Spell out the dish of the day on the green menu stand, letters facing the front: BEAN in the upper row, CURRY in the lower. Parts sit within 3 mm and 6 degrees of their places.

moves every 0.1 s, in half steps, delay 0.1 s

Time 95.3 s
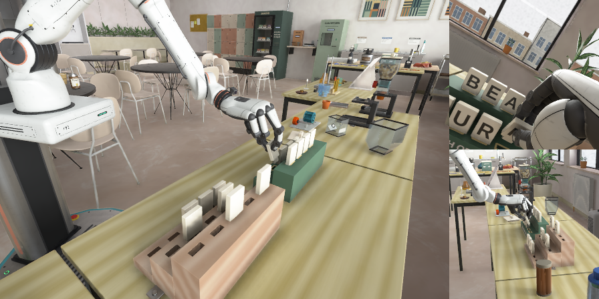C525 R539575421546586478566450443006t521550676i533577678m509579676r485561580l469560572e420457447

R492510501501506492500
R486522502502510486500
R490526503501508490500
R496518499
R496510497
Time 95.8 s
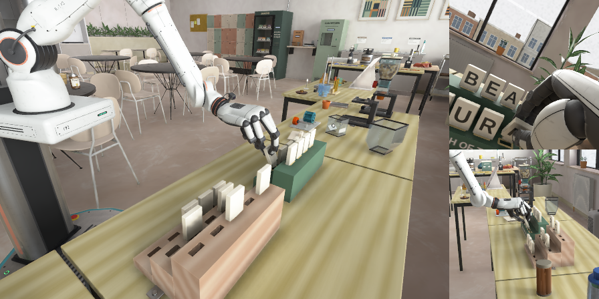C525 R538580421551583477559447440006t521550676i533577678m509579676r485561579l469560572e423460449

R492506497
R492502499501500504500
R496500497503498508500
R507498491505498519500
R516498488510498530500
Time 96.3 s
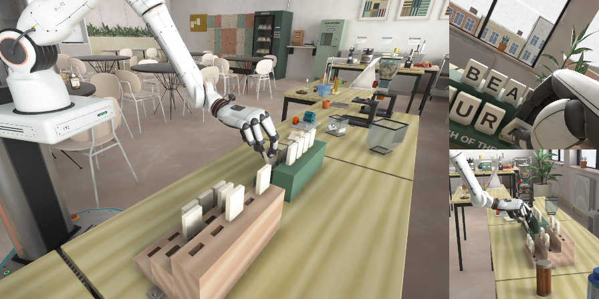C525 R537582421547586478562450439006t521550676i533577678m509579677r485561579l469560572e423460449

R521498491508498529500
R523502493501498522500
R519508497492500511500
R512510498488500500500
R506506499490500497500
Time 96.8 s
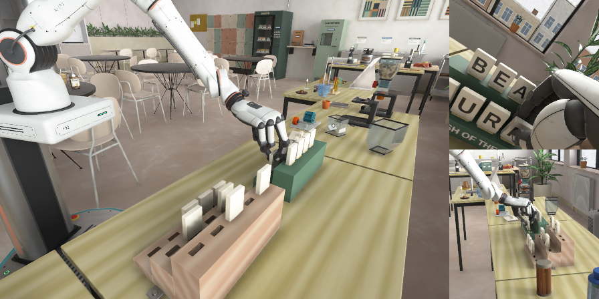C525 R542584419529593479571464439007t521551676i533578678m509580677r485561579l469560572e424461447

hold
Rt504526490i497483493m499489495
hold
R500502498t503520493i497487495m499491496
R500500498497500495500t501507499i498496499m500497499
